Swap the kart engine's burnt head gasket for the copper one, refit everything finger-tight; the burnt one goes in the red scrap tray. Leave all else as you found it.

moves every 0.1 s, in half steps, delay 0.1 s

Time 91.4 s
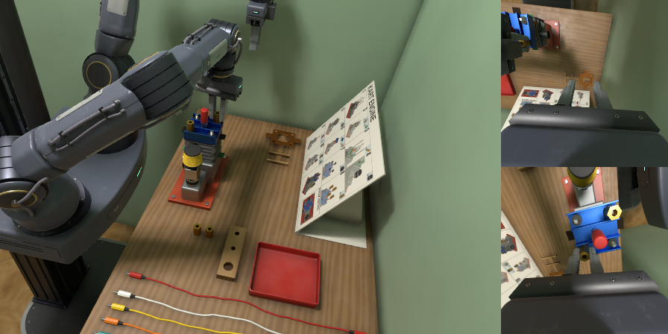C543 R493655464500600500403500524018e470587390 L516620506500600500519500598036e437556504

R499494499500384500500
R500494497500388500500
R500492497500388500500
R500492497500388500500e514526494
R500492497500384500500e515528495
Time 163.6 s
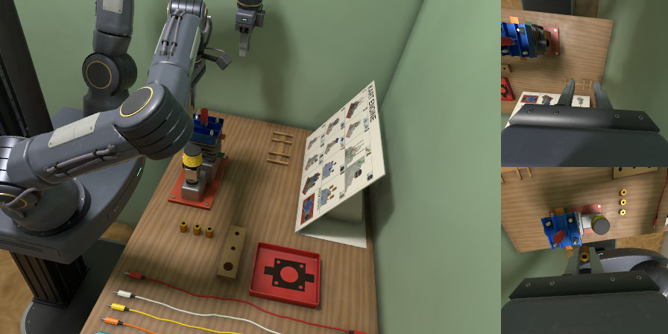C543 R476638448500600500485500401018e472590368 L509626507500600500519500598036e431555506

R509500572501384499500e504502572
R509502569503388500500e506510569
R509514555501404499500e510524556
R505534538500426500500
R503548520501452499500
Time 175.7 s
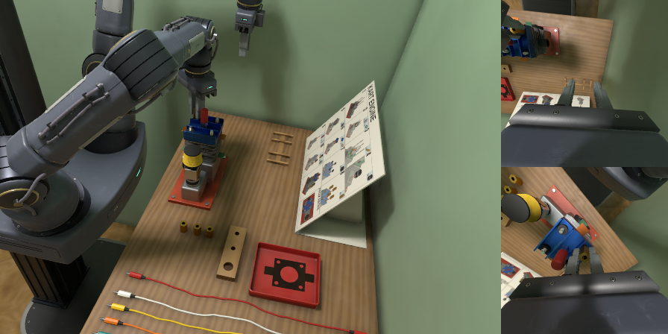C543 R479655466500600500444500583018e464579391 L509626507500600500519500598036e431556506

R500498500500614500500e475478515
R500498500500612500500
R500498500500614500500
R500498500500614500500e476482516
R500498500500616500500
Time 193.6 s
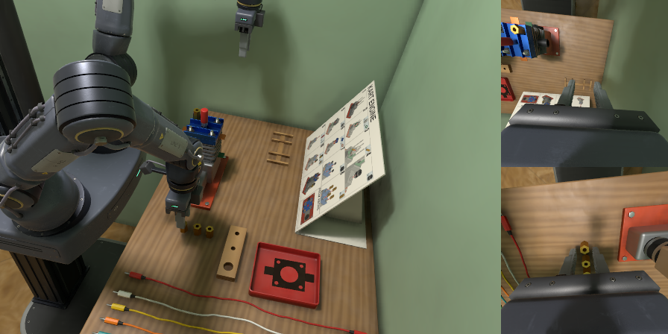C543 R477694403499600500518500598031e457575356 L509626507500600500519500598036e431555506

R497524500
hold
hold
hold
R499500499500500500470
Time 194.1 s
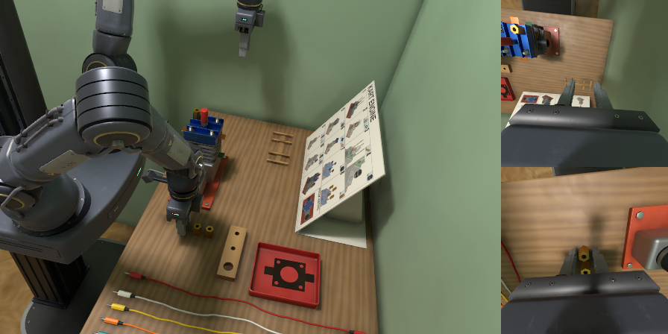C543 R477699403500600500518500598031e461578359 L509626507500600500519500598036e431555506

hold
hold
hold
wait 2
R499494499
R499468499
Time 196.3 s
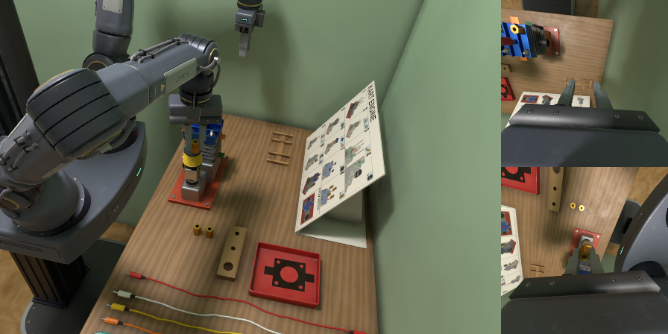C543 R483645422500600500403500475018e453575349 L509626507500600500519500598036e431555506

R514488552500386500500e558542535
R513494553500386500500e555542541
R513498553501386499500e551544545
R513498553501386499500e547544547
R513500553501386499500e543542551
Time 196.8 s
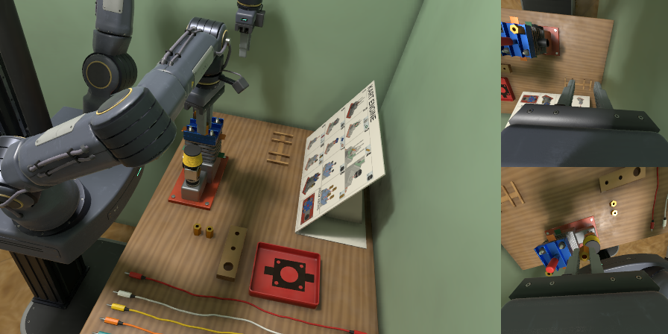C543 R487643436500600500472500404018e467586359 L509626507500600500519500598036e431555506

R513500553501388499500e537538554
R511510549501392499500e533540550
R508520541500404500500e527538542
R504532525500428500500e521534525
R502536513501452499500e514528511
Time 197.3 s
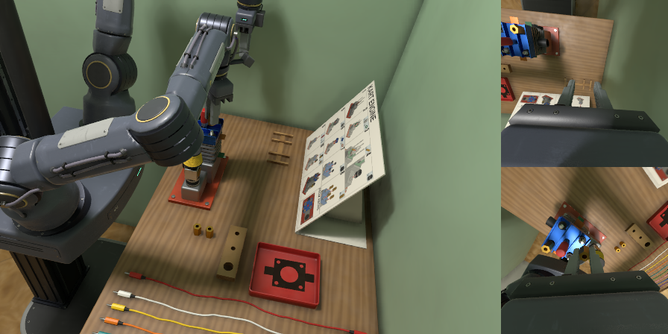C543 R490646448499600500559500420018e476596371 L509626507500600500519500598036e431555506

R500524503501478499500e508518500
hold
hold
hold
R496498496
R496500496
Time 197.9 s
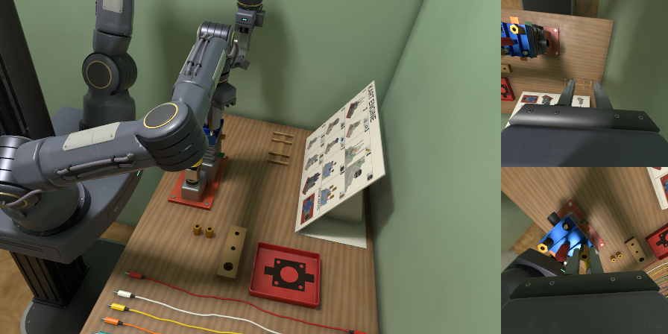C543 R491650450500600500571500429018e478600373 L509626507500600500519500598036e431555506

R496508496
R497516497
R497520497
R497520500
R499512499
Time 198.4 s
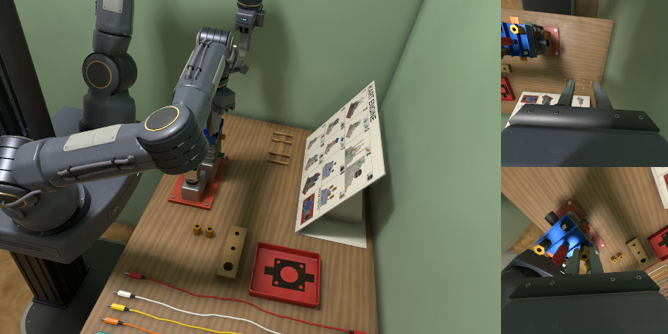C543 R490654449500600500570500429018e479601372 L509626507500600500519500598036e431555506

R499504499
hold
hold
R499502499500544500500
R497502500500588500500e493484502
R497502500500608500500
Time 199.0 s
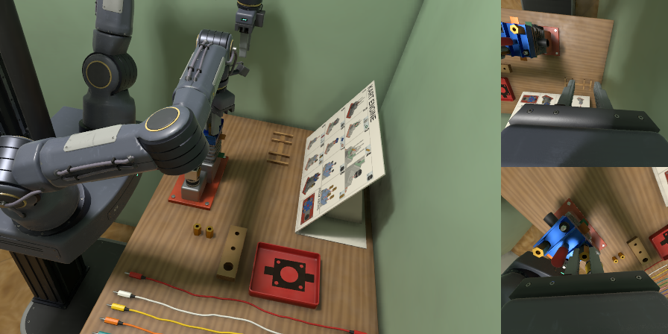C543 R491655449500600500563500422018e478600372 L509626507500600500519500598036e431555506

R497502500500610500500e489478503
R497502500500612500500
R497502500500610500500e487478505
R499502501500614500500
R499502501500614500500
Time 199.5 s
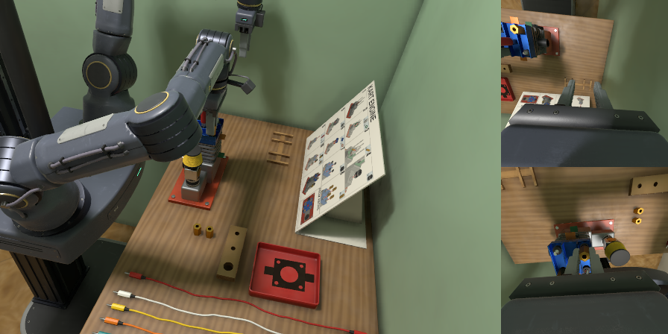C543 R490655449500600500472500404018e475594373 L509626507500600500519500598036e431555506

R499502501500612500500e487476507
R499502501500610500500
R500502500500612500500
R500502500500610500500e483474509
R500502500500610500500
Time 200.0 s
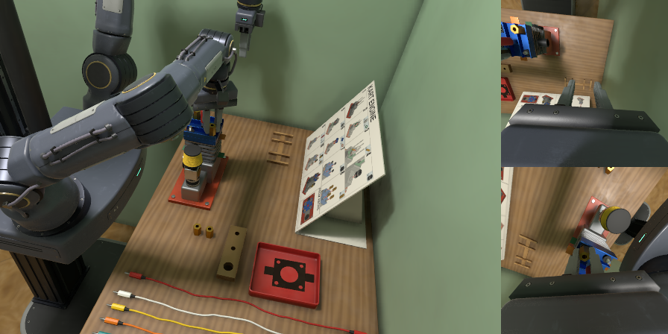C543 R491655450500600500404500472018e471587374 L509626507500600500519500598036e431555506

R500502500500612500500
R500502500500612500500e483478512
R500502500500614500500
R501502499500612500500
R501502499500612500500
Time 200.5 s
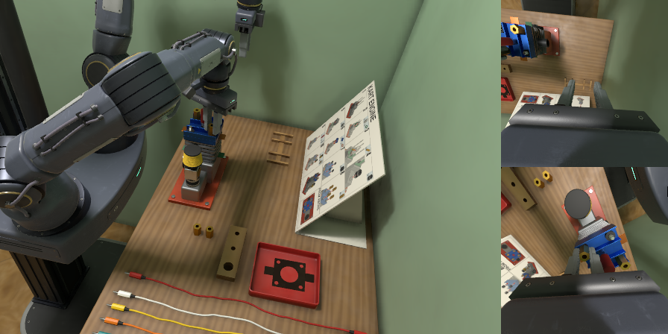C543 R491655449500600500424500565018e466580377 L509626507500600500519500598036e431555506

R501502499500610500500e481480515
R501502499500612500500
R500502497500610500500
R500502497500612500500e479480516
R500502497500614500500
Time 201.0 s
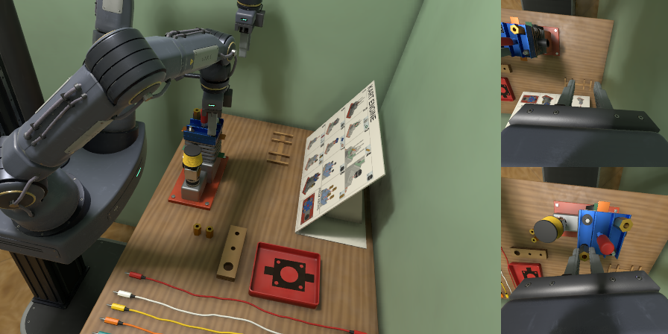C543 R491655449500600500511500599018e460574381 L509626507500600500519500598036e431555506

R500502497499614499500
R500502497499610499500e479482519
R500502497500612500500
R497502497500612500500
R497502497499604499500
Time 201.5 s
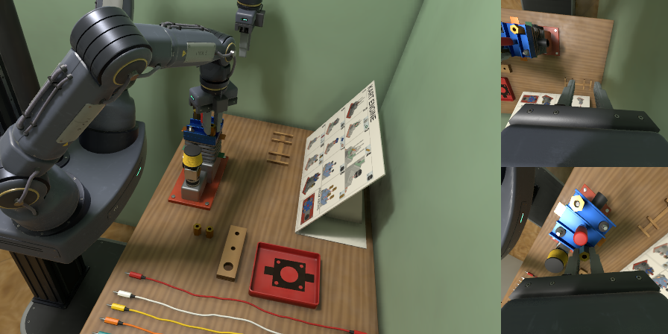C543 R491655449500600500590500544018e454569385 L509626507500600500519500598036e431555506

R499502499499566499500
R499502499500528500500
hold
hold
R500502497500500500515
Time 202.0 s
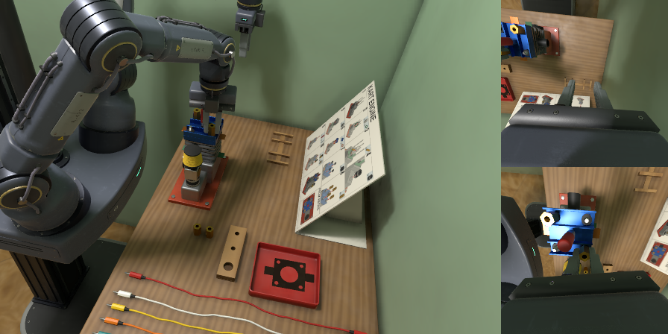C543 R491655449500600500600500496018e451566388 L509626507500600500519500598036e431555506

R500502497500500500509
hold
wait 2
R496498499
R496498499500492500500
R496498499500456500500e514510488
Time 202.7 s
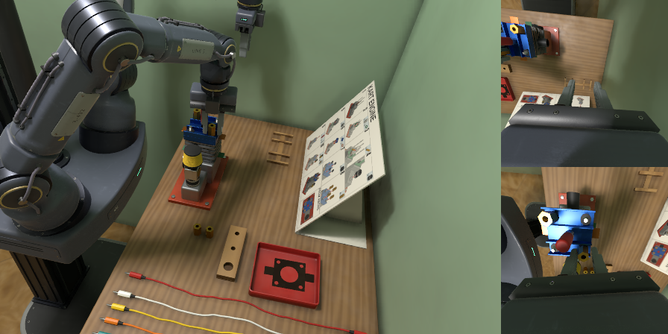C543 R491655449500600500600500496027e451567388 L509626507500600500519500598036e431555506

R499498499500414500500
R499498499500392500500
R497498500501388499500
R497498500500390500500e526520478
R497498497500386500500
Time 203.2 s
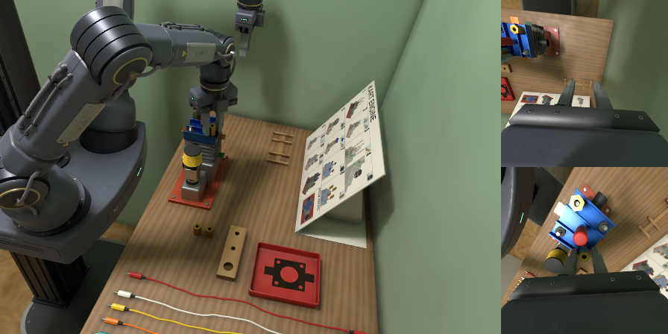C543 R491655449500600500579500561027e455570385 L509626507500600500519500598036e431555506

R499500499500388500500
R497500497500386500500
R497498500500386500500e525526482
R499498499500390500500
R499500499500388500500
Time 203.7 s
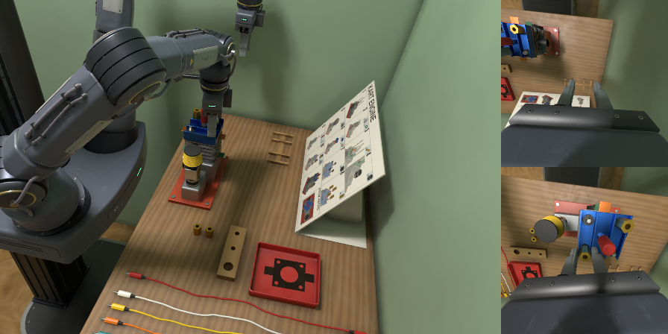C543 R491655449500600500490500599027e461575380 L509626507500600500519500598036e431555506

R499498499500388500500e525526485
R497498500500388500500
R499498499500388500500
R497500497500388500500e522530488
R497500497500386500500
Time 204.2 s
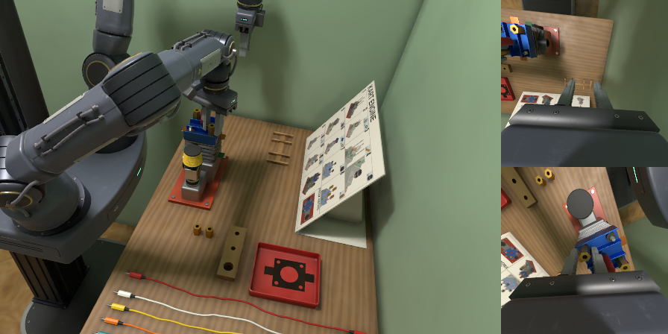C543 R491655449500600500411500545027e467582376 L509626507500600500519500598036e431555506

R496500499500386500500
R497498500501388499500e520530491
R499498499501388499500
R499498499500388500500
R497498500500388500500e518530498
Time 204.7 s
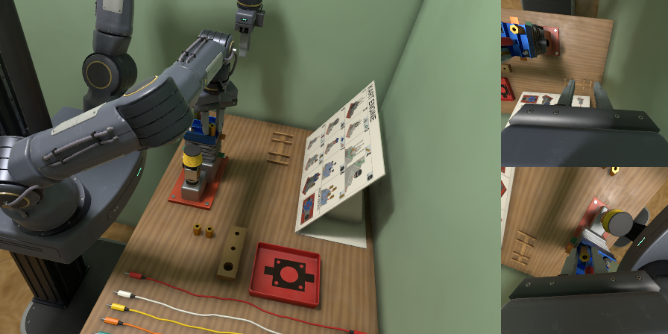C543 R491655449500600500414500448027e472589373 L509626507500600500519500598036e431555506

R497500500500386500500
R499500499500388500500
R497498497500388500500e516530498
R497498497500388500500
R499498499501394499500
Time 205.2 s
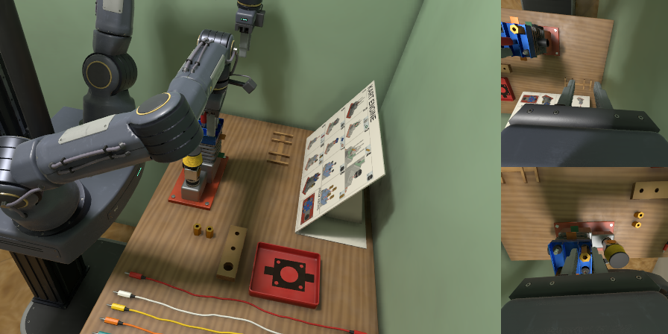C543 R491655449500600500497500400027e476596373 L509626507500600500519500598036e431555506

R497498500501432499500e508518500
hold
R497500497500496500500
hold
R499500499500500500474
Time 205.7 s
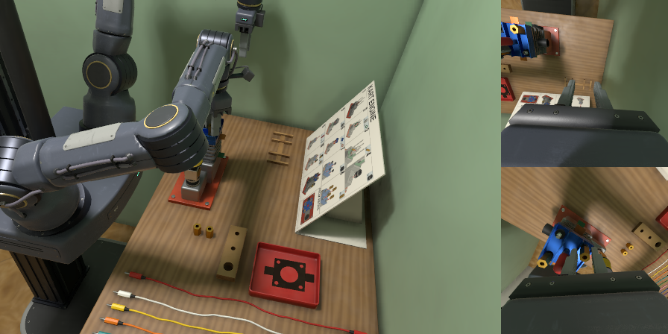C543 R491655449500600500547500412027e478600372 L509626507500600500519500598036e431555506

R499498499
hold
hold
R497498497500508500500
R497498497500546500500
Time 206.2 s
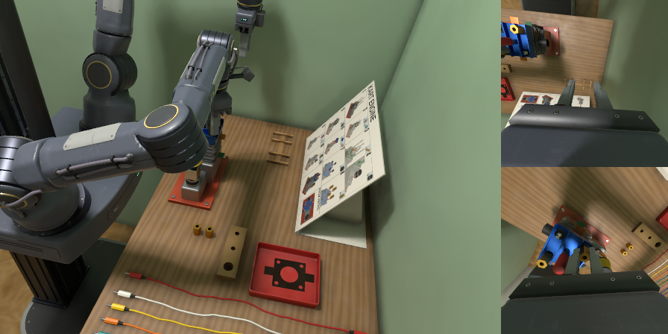C543 R491655449500600500547500412018e478600372 L509626507500600500519500598036e431555506

R497498497500588500500e490480502
R496498499500610500500
R496498499500612500500e487474505
R497498500500614500500
R497498500500614500500
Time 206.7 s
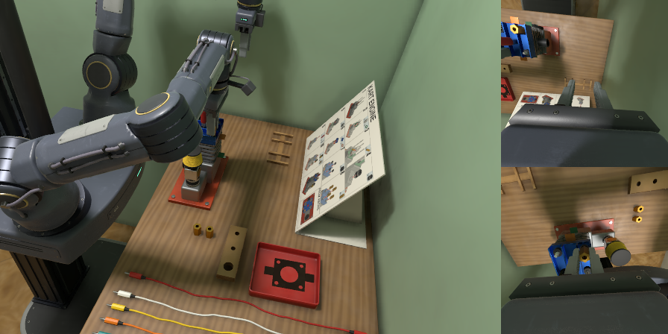C543 R491655449500600500467500406018e476595372 L509626507500600500519500598036e431555506

R497498500500614500500e485474508
R497498500500612500500
R497498500500614500500
R499498501500616500500e485474510
R499498501500616500500
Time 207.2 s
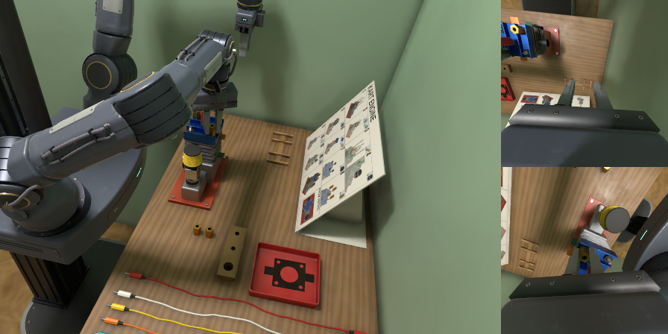C543 R491655449500600500402500478018e471587374 L509626507500600500519500598036e431556506

R499498501500616500500
R499498501500614500500e479474513
R499498501500612500500
R500498500500614500500
R500498500500614500500e481476515
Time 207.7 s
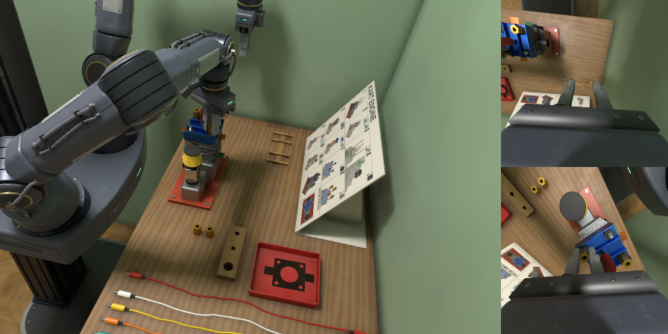C543 R490655449500600500431500572018e466580377 L509626507500600500519500598036e431556506

R500498500500616500500
R500498500500614500500
R500498500500614500500e479480519
R501498499500614500500
R501498499500616500500
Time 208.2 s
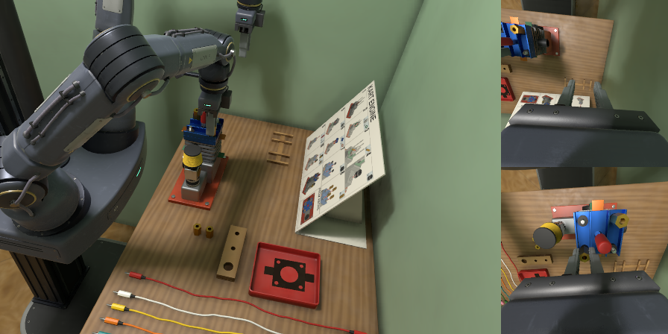C543 R490655449500600500526500596018e460574381 L509626507500600500519500598036e431555506

R501498499500614500500
R501498499500614500500e479484519
R500498497500612500500
R500498497500614500500
R500498497500608500500
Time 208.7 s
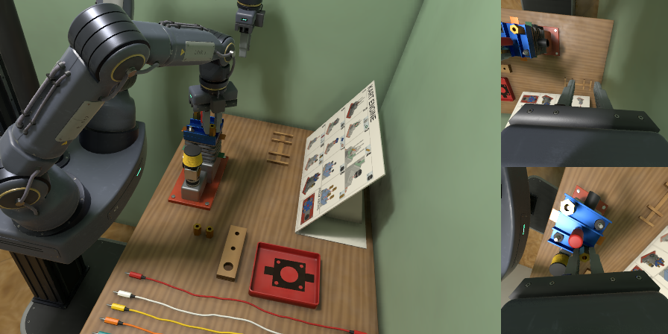C543 R491655450500600500596500528018e454569386 L509626507500600500519500598036e431555506

R500498497500568500500
R500498497500526500500e500500503
hold
hold
R500498497500500500514
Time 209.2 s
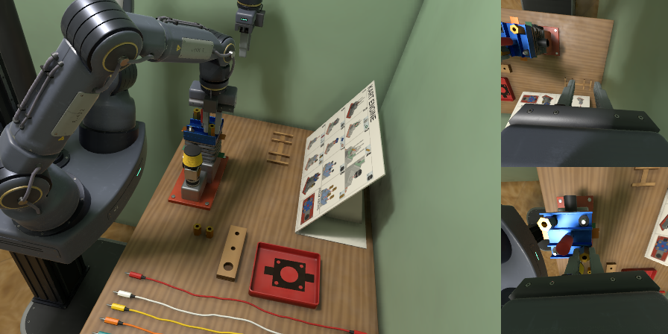C543 R491655450500600500599500487018e451567389 L509626507500600500519500598036e431555506

R500498497500500500509
hold
hold
R496500499500492500500
R496500499500454500500
R496498499500414500500
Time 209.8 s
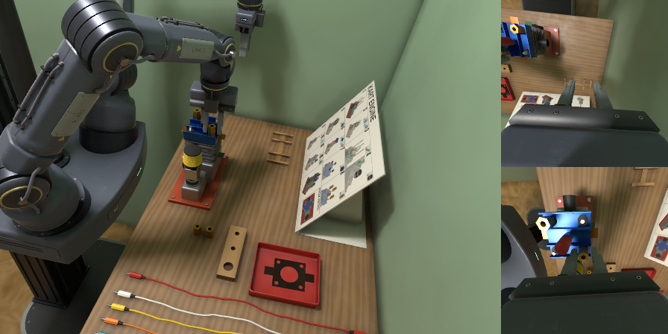C543 R491655449500600500599500488027e451567389 L509626507500600500519500598036e431555506

R497498497500392500500e526518478
R499500499500386500500
R499500499500386500500
R499498499500388500500
R496498499500388500500e525522479
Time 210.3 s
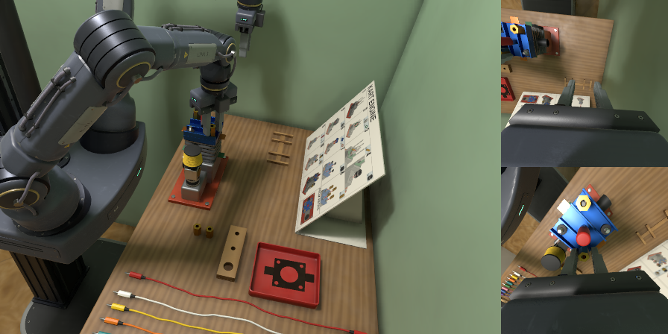C543 R491655449500600500571500570027e456571384 L509626507500600500519500598036e431555506

R497500497500390500500
R497500497501386499500
R499498499500386500500e525526482
R497498500500388500500
R499498499500388500500
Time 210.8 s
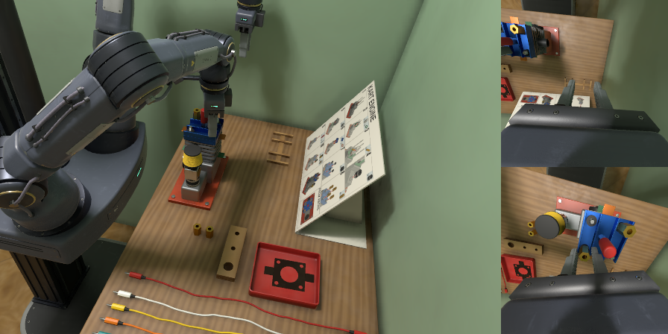C543 R491655449500600500478500598027e462576379 L509626507500600500519500598036e431555506

R497500497500388500500e524526487
R497500497500390500500
R499500499500388500500
R497498500500390500500e521530489
R497498500500388500500
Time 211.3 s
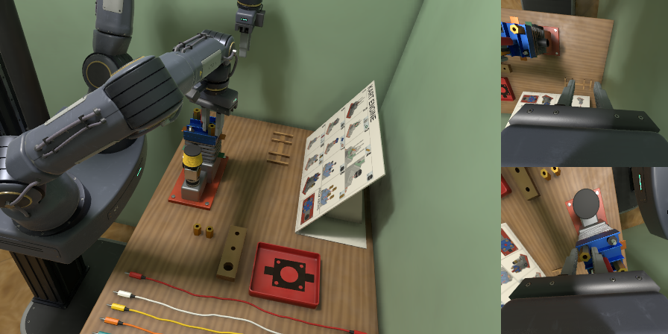C543 R491655449500600500406500534027e468583376 L509626507500600500519500598036e431555506

R497500497500390500500
R497500497501386499500e520530491
R499498499501388499500
R499498499500386500500e520532494
R499498499500388500500
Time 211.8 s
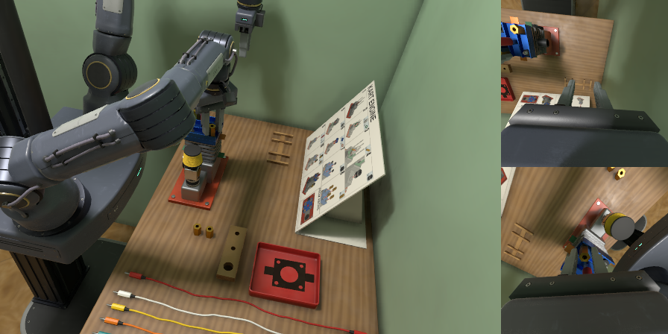C543 R491655449500600500421500439027e473590373 L509626507500600500519500598036e431556506

R497500497500388500500e517530497
R497500497499390499500
R497500500500388500500e516530498
R497498500500394500500
R499498499501430499500
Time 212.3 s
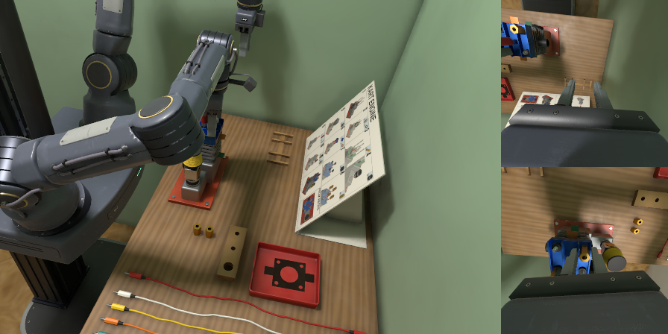C543 R491655449500600500509500400027e477598373 L509626507500600500519500598036e431555506

hold
R497498497500496500500
hold
hold
R497500500500500500474
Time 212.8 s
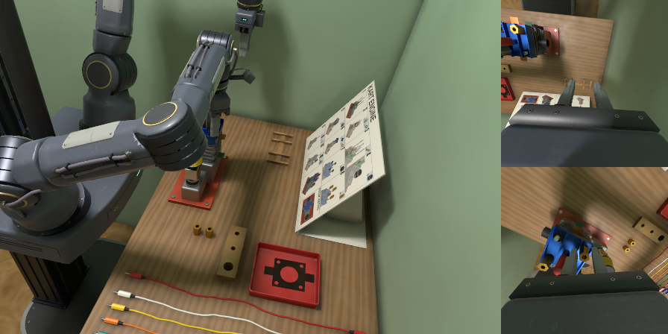C543 R491655449500600500539500408027e478599372 L509626507500600500519500598036e431555506

hold
hold
hold
hold
hold
R499498499501508499500
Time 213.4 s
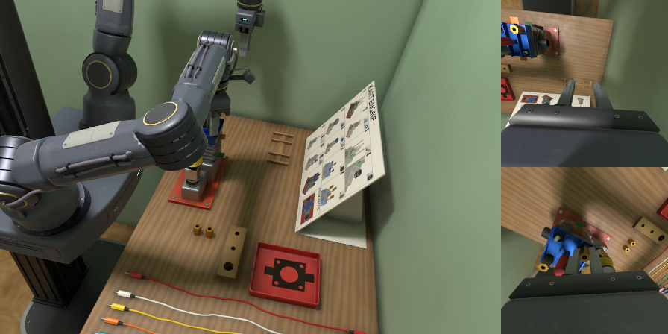C543 R491655449500600499539500408018e478599373 L509626507500600500519500598036e431555506

R499498499501546499500e497496497
R499498499501586499500
R499498499501608499500
R497498500501612499500e486472503
R497498500501612499500
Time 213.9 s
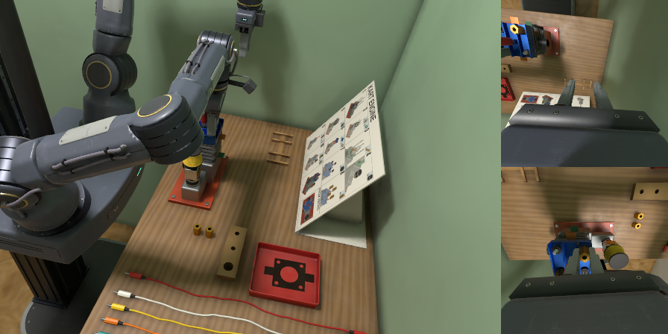C543 R491655449500600500480500402018e476596373 L509626507500600500519500598036e431555506

R497498500501614499500
R497498500500612500500e485474505
R497498500500610500500
R497498500500614500500
R499498501500612500500e483474509
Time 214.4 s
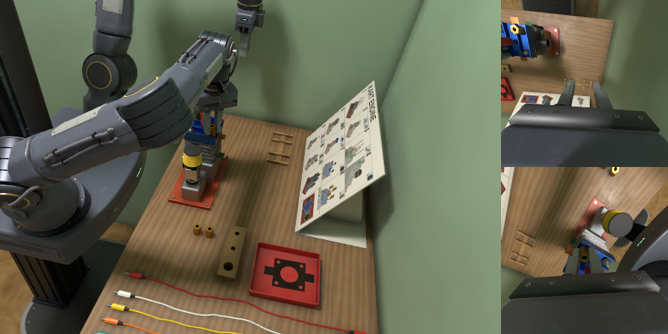C543 R491655449500600500406500466018e472589374 L509626507500600500519500598036e431556506

R499498501500610500500
R499498501500612500500
R500498500500612500500e482476513
R500498500500614500500
R500498500500614500500
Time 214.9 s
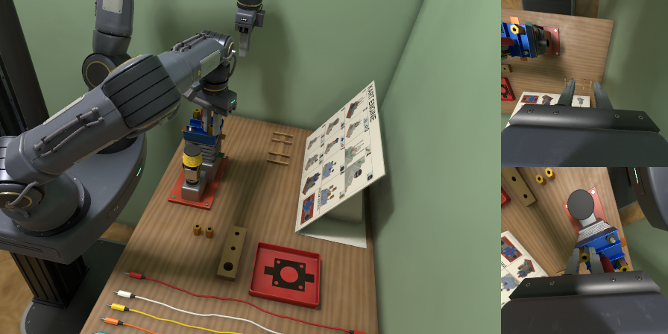C543 R491655449500600500420500560018e467582376 L509626507500600500519500598036e431555506

R500498500500614500500e481476518
R500498500500612500500
R500498500500614500500
R500498500500614500500e479480519
R501498499500614500500
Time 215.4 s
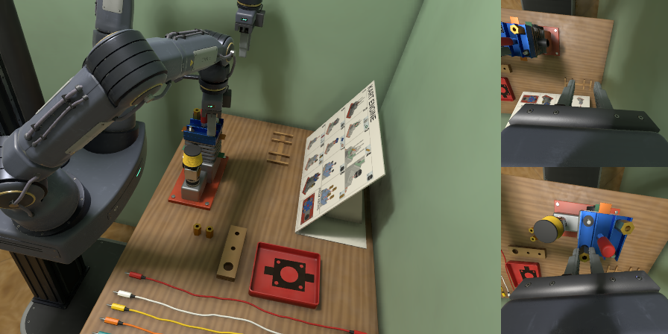C543 R490655449500600500509500600018e461575380 L509626507500600500519500598036e431555506

R501498499500612500500
R501498499500614500500
R501498499500612500500e482484519
R500498497500614500500
R500498497500612500500
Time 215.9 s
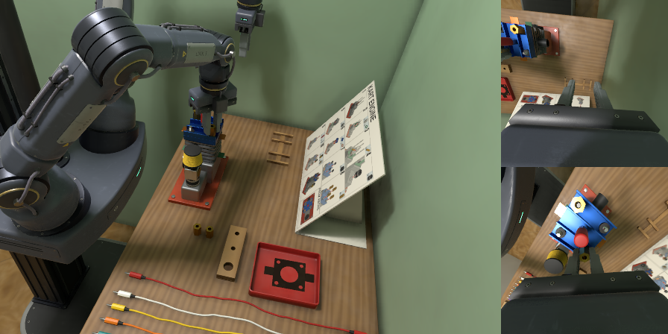C543 R491655450500600500589500546018e455570385 L509626507500600500519500598036e431555506

R500498497500604500500
R500498497500568500500
R500498497500526500500
hold
hold
